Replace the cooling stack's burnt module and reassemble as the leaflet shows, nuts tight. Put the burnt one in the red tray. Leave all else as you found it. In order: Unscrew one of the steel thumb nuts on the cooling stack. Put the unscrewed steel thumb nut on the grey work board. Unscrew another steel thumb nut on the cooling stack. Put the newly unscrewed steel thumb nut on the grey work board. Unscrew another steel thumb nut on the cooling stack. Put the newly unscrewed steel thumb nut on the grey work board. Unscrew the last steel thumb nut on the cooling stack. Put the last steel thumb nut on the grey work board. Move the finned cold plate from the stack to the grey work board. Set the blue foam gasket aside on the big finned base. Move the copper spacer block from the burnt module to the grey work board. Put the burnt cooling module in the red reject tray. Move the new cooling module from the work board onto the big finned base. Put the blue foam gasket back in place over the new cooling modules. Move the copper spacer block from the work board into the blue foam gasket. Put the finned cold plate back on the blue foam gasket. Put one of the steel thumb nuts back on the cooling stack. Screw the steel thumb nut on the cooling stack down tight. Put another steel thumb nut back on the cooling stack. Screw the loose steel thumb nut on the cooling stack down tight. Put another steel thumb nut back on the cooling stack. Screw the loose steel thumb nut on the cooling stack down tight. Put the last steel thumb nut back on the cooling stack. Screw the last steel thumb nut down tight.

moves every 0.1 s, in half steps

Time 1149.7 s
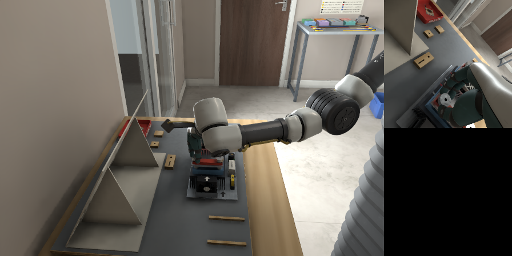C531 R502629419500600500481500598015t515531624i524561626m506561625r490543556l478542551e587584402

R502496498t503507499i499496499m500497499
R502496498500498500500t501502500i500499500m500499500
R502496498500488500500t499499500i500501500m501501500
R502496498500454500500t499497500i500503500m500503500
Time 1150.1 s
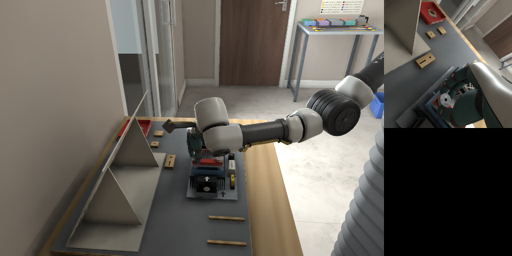C531 R502629418500600500474500596018t515529624i524563626m507562625r490543556l478542551e588585402

R502498498500420500500m500503500
R504498499500402500500t500498500i500502500
R504496499500396500500t500500499
R504496499500392500500
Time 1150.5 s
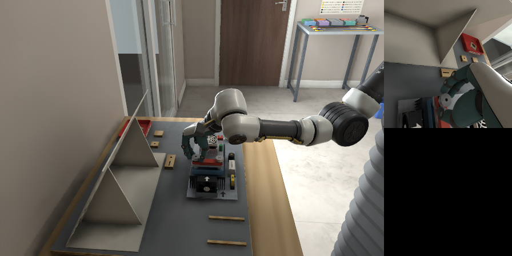C531 R502629418500600500417500556022t514527624i524565626m506564625r490543556l478542551e599597408

R502496500500392500500t501500500i500502500m500501500r500498504l500498504
R502496500498392500500i500501500l500499503
R502496500498394500500r500499503l501497504
R502496500498390500500i499500500m500501500r500499505l501499504
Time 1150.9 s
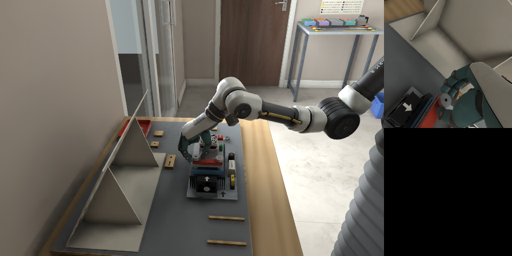C531 R502629419500600501402500482024t515527624i524566626m506565625r490541559l478539554e603601422

R504498497498390500500r500499505
R504498499498392498500l500500503
R502496500498398498500r500500502
R502494500498432500500r500500502l500500502
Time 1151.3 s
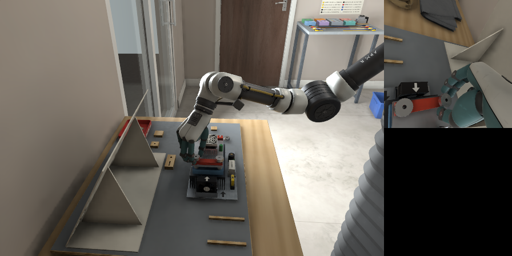C531 R502629419500600501440500420024t515527624i523566626m506566625r490540564l478539558e594593434

R502494498498470500500
hold
R504494499
Ri500494500m500495500
